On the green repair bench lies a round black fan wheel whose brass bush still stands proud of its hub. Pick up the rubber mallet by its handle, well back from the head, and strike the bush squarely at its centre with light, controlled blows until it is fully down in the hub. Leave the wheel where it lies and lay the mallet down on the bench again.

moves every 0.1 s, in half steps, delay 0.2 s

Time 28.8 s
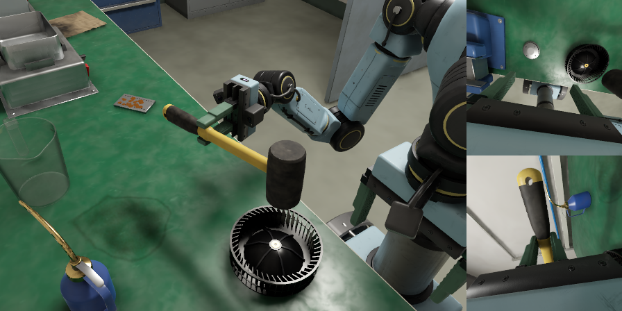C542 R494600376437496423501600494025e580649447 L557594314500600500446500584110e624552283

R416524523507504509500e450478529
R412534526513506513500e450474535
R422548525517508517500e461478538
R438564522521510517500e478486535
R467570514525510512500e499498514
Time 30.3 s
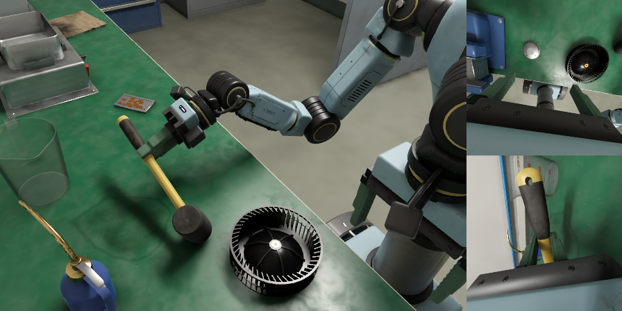C542 R465625386426542448516587547025e562641445 L557594314500600500446500584110e624552283

R504512504516510467500e450460503
R504514504516508467500e449456507
R502516504514508467500e449450509
R502518504514508467500e451448507
R504520504514506467500e456448501
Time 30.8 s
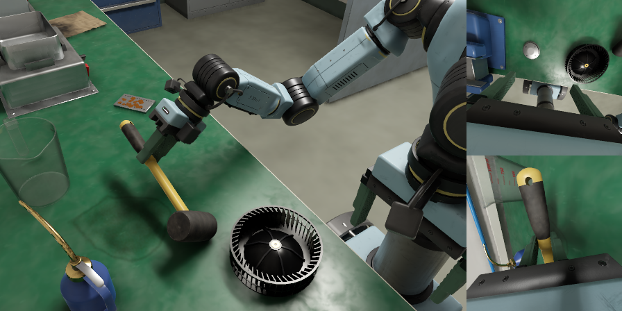C542 R466629387439571464545568557025e547630449 L557594314500600500446500584110e624553283

R504522504512506465500e460448497
R502524504512506465500e462446494
R502526504512504465500e465446488
R504526504510502465500e471448482
R504528504510502467500e477452476
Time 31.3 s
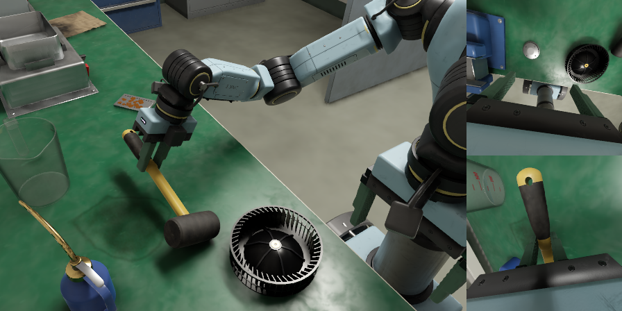C542 R466635388463591479568541561025e535615449 L557594314500600500446500584110e624553283

R502530502508502470500e482460465
R502528500506502472500
R502526498504500476500
R502522498501498482500
R502518498499498486500
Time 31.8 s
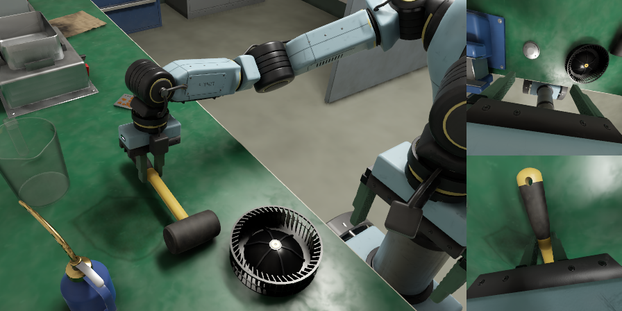C542 R466643389493599489578512561025e529602440 L557594314500600500446500584110e624552283

R502512498499498492500
R502508498498500494500
hold
hold
hold
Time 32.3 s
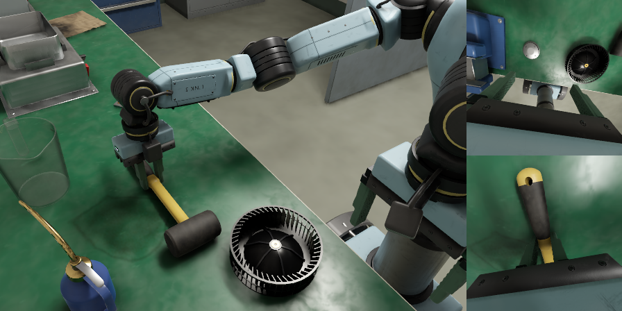C542 R467648389506599489579502561025e528597434 L557594314500600500446500584110e624552283

R500502498502500502536
hold
hold
hold
hold
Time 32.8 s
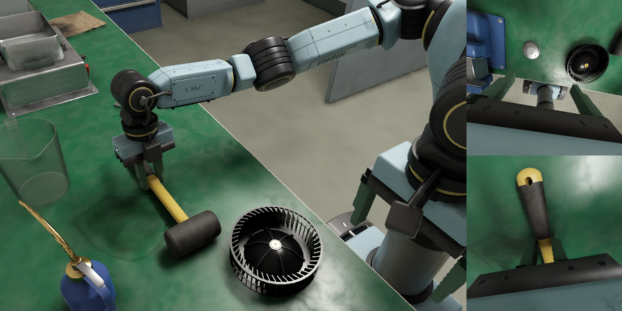C542 R467648389506599489579502561025e528597434 L557594314500600500446500584110e624552283

hold
R500500502500500500500
hold
R500494500
R500482500
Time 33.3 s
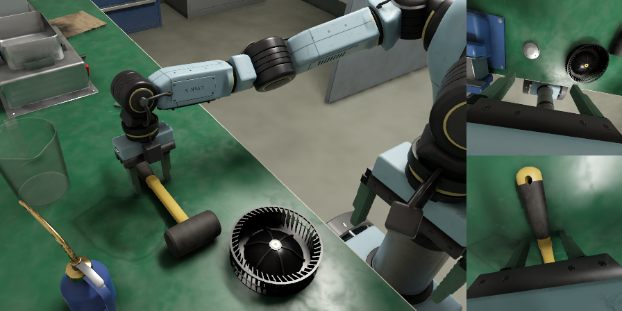C542 R467648389506599489579502561061e528597433 L557594314500600500446500584110e624552283

R498468500
R498458500
R500446500
R500432500
R500426500
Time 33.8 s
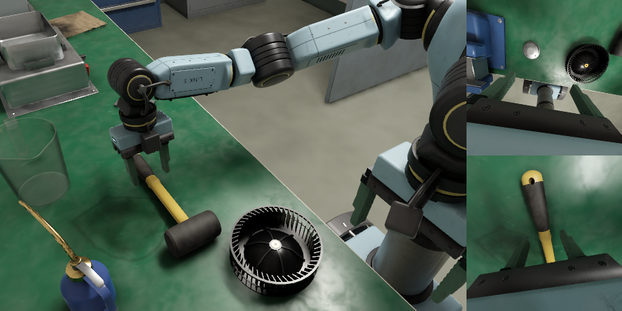C542 R467640389506599489579502561061e527595434 L557594314500600500446500584110e624552283

R500428500
R500436500
R500444500
R502458500
R502470500
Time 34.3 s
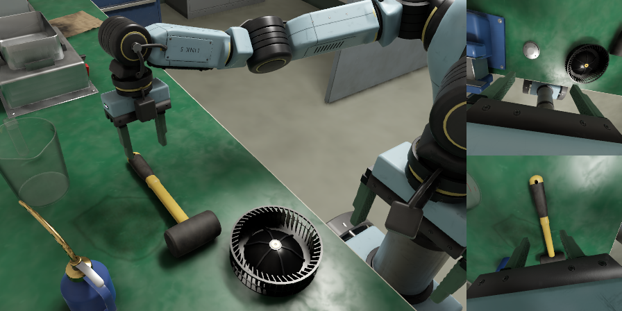C542 R467621389505599489579502561061e525587434 L557594314500600500446500584110e624552283

R500482500
hold
hold
hold
hold
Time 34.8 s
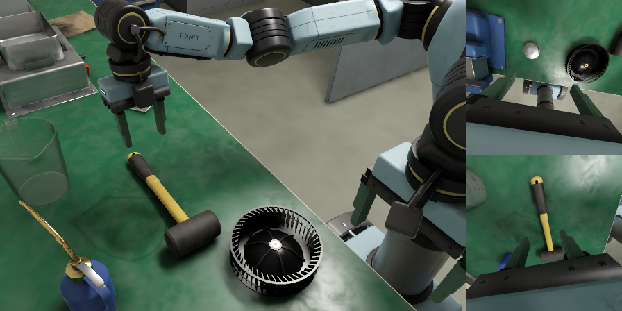C542 R467615389506599489579502561061e524582434 L557594314500600500446500584110e624552283

hold
hold
hold
hold
hold
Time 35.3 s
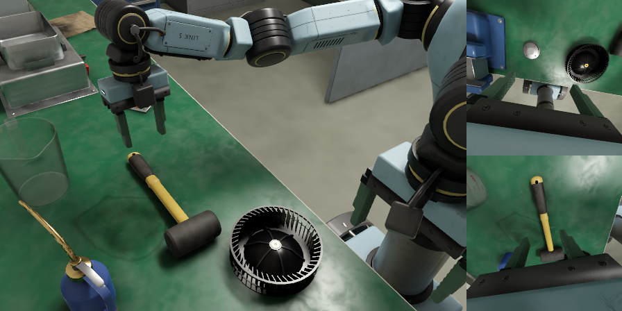C542 R467615389506599489579502561061e524582434 L557594314500600500446500584110e624552283

hold
hold
hold
hold
hold
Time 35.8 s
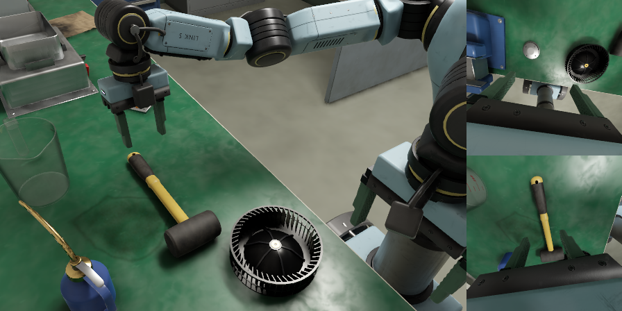C542 R467615389506599489579502561061e524582434 L557594314500600500446500584110e624552283

done
